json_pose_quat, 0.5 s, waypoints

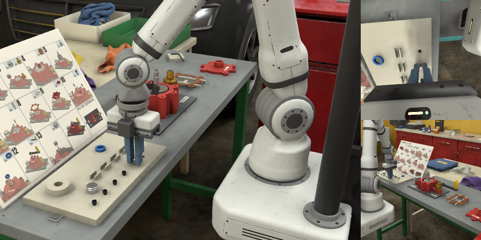R 355 206 17, 0 0 -100, -100 -2 0, 11. Camera -94 989 558, 35 -83 -44, -92 -40 1
{"arm": {"position": [0.355, 0.206, 0.017], "rotation": [0.001, -0.713, 0.701, 0.001], "gripper": 0.011}}

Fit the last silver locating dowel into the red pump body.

{"arm": {"position": [0.356, 0.206, 0.035], "gripper": 0.000}}
